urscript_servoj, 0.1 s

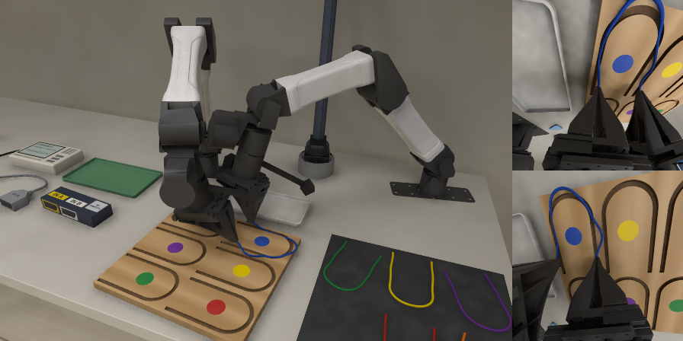R joints 11 16 107 57 75 112, 381 -151 44, -7 25 -97, 98 -17 -11, 2. L joints 63 45 60 60 88 -44, 306 -128 41, 9 -25 -96, 95 -27 16, 2. Camera 945 -10 522, -86 -15 -49, -17 99 0
servoj([0.1959, 0.2835, 1.8756, 0.9997, 1.3096, 1.9535]) # right
rq_move(249) # right
servoj([1.0975, 0.7862, 1.0479, 1.0396, 1.5339, -0.7595]) # left
rq_move(250) # left

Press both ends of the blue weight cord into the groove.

servoj([0.1901, 0.2835, 1.8949, 0.9922, 1.3168, 1.9529]) # right
rq_move(255) # right
servoj([1.1066, 0.7981, 1.0383, 1.0313, 1.5339, -0.7411]) # left
rq_move(255) # left
